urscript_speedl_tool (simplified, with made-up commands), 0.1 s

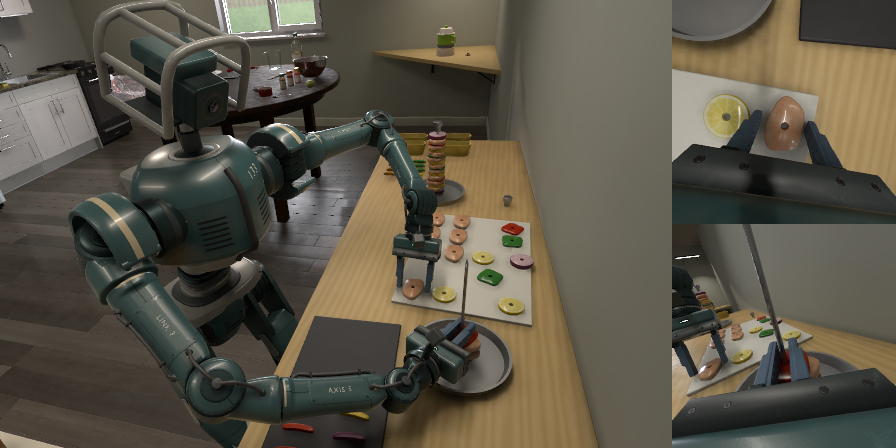R 203 619 634, 72 1 69, 69 1 -72, 14. L 135 674 844, -14 94 -31, -92 0 40, 60. Base. Camera 704, -4 50 87, 100 9 0

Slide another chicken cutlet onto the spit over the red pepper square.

right: speedl(in_tool([0.000, 0.000, 0.000, 0.00, 0.00, 0.00]), a=5)
right: rq_move(222)
left: speedl(in_tool([-0.004, 0.003, 0.010, 0.00, 0.00, 0.00]), a=5)
left: rq_move(123)
set_base([0.000, 0.000, 0.00])
